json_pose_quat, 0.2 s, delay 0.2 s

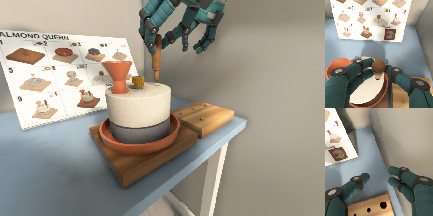R 730 -17 1021, 51 35 -78, 55 -83 -1, 34, tips 0 -26 146, 12 24 146, -12 25 147. L 509 65 1025, 47 57 -68, 77 -64 0, 17, tips 0 17 145, 12 -17 146, -12 -17 147. Base. Head 8 22. Camera 195 13 1005, 92 13 -37, 14 -99 0
{"right": {"position": [0.730, -0.017, 1.021], "rotation": [0.098, -0.905, -0.270, -0.313], "gripper": 0.034, "thumb": [0.000, -0.026, 0.146], "index": [0.012, 0.024, 0.146], "middle": [-0.012, 0.025, 0.147]}, "left": {"position": [0.509, 0.065, 1.025], "rotation": [0.172, -0.829, -0.388, -0.364], "gripper": 0.017, "thumb": [0.000, 0.017, 0.145], "index": [0.012, -0.017, 0.146], "middle": [-0.012, -0.017, 0.147]}, "base": [0.000, 0.000, 0.000], "head": [0.138, 0.383]}

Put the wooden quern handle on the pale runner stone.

{"right": {"thumb": [0.000, -0.027, 0.145], "middle": [-0.012, 0.025, 0.146]}, "left": {"position": [0.510, 0.066, 1.018], "rotation": [0.173, -0.831, -0.387, -0.360], "gripper": 0.002, "thumb": [0.000, 0.009, 0.142], "index": [0.012, -0.010, 0.144], "middle": [-0.012, -0.011, 0.145]}}
